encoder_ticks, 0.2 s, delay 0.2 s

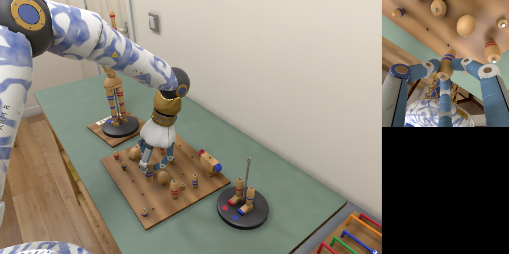R joints -49 41 -34 96 38 68 85, 436 238 118, -28 14 -95, 5 -99 -16, 20, tips 0 -17 146, 16 9 145, -16 8 146. Torso joints 590. Base. Camera 204 -283 624, 48 67 -56, 81 -59 -1
1493,2516,1663,3146,2477,2817,3009,20,0,-17,146,16,9,145,-16,8,146,590,0,0,2048

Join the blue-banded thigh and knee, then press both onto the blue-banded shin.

1480,2466,1632,3254,2537,2749,3110,5,0,1,136,-8,-4,130,7,-7,130,590,0,0,2048
